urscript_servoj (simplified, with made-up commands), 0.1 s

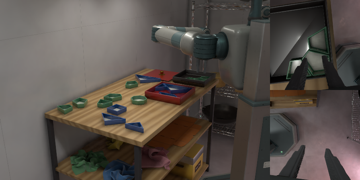R joints 126 65 -110 133 -70 89 32, 421 -320 227, 0 1 -100, 55 -84 0, 52. L joints 91 17 -94 98 -89 86 36, 580 4 92, 0 0 -100, -70 -71 0, 37. Torso joints 628. Base. Camera -1235 878 637, 92 -21 -33, -22 -97 -1
right: servoj([2.1985, 1.1263, -1.9144, 2.3160, -1.2270, 1.5604, 0.5619])
right: rq_move(151)
left: servoj([1.5961, 0.2943, -1.6336, 1.7067, -1.5616, 1.5091, 0.6304])
left: rq_move(180)
set_torso([0.628])
set_base([0.000, 0.000, 0.0000])

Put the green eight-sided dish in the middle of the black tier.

right: servoj([2.2011, 1.1262, -1.9132, 2.3142, -1.2242, 1.5632, 0.5606])
left: servoj([1.6159, 0.4523, -1.6468, 1.8880, -1.5474, 1.5067, 0.6611])
left: rq_move(159)
set_torso([0.626])
set_base([0.000, 0.000, -0.0004])
